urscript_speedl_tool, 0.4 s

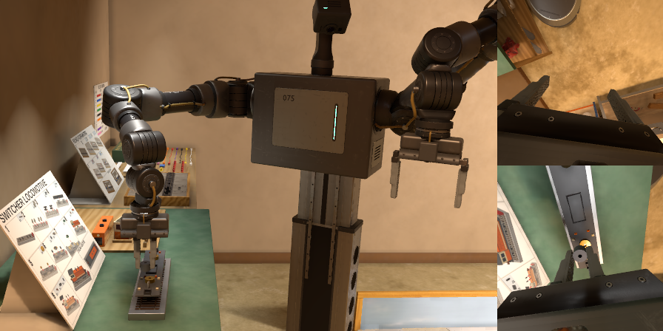R -231 501 1170, 0 100 1, 99 -1 11, 24. L 362 255 980, 0 100 0, 89 0 -45, 110. Base. Camera 605, 1 21 98, 100 -4 0

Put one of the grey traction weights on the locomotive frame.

speedl(in_tool([-0.063, 0.019, 0.017, 0.00, 0.00, 0.00]), a=5) # right
rq_move(225) # right
speedl(in_tool([0.000, 0.001, 0.000, 0.00, 0.00, 0.00]), a=5) # left
rq_move(0) # left
set_base([0.000, 0.000, 0.000])
